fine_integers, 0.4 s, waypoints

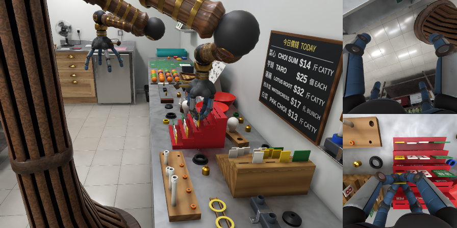R 534 -193 160, -1 1 -100, 94 35 -1, 5, tips 0 -13 178, 12 -1 178, -1 12 178, -12 1 178. L 299 503 278, 0 0 -100, 0 -100 0, 195, tips 0 110 179, 110 0 179, 0 -110 179, -110 0 179. Base. Camera -86 -1006 602, 46 79 -39, 87 -50 2
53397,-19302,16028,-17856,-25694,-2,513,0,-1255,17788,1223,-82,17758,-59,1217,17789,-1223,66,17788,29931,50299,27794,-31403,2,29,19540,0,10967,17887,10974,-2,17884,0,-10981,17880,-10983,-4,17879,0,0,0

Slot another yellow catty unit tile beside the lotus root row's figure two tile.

53384,-19307,13866,-17849,-25684,-1,0,0,-204,17115,-181,408,16950,233,-283,16888,377,-634,16789,29936,50318,27781,-31410,2,14,19540,0,10967,17887,10974,-2,17884,0,-10981,17880,-10983,-4,17879,5,-3,0
